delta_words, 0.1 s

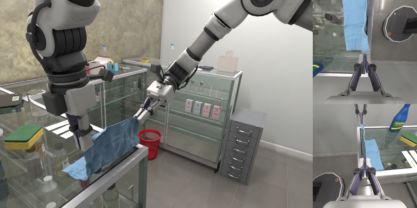R -35 246 523, -54 50 -68, -80 -6 59, 2. L -142 231 359, 7 99 12, 85 0 -53, 2. Camera 1346, 2 36 93, 100 -5 0

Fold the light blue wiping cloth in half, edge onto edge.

R left 1 away 1 tipnear 1 cw 1 tipright 1 close 1 L left 2 down 1 away 1 tipright 1 open 3
